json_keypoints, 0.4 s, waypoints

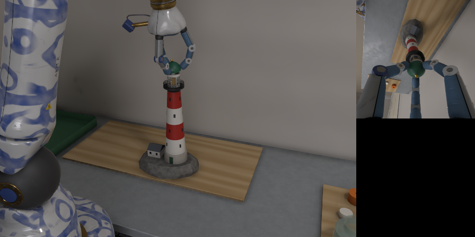R 479 -94 320, 16 -4 -99, 98 -10 16, 35, tips 0 -24 146, 22 13 146, -23 13 146. Base. Camera -274 -427 571, 83 35 -44, 38 -92 -2
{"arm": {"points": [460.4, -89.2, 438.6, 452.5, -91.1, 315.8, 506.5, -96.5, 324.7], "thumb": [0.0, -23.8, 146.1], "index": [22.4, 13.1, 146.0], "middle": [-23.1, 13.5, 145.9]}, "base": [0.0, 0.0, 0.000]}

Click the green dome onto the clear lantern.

{"arm": {"points": [459.9, -91.6, 431.5, 459.5, -90.9, 309.8, 499.3, -95.1, 316.4], "thumb": [0.0, -10.6, 140.6], "index": [5.1, 2.6, 137.5], "middle": [-6.7, 3.9, 138.3]}, "base": [-0.1, 0.2, 0.000]}
